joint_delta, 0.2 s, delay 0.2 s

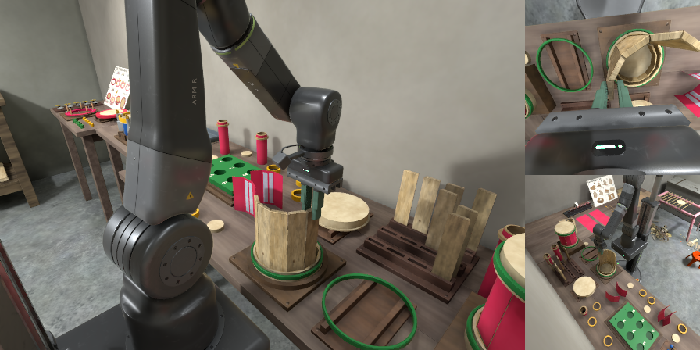R joints -8 19 114 0 47 9, 387 -21 1036, 0 0 -100, 1 100 0, 17. Torso joints 536. Base. Camera -60 -371 1401, 59 67 -44, 74 -67 -2

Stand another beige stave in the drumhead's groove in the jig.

R501473483500544504500 B500500500
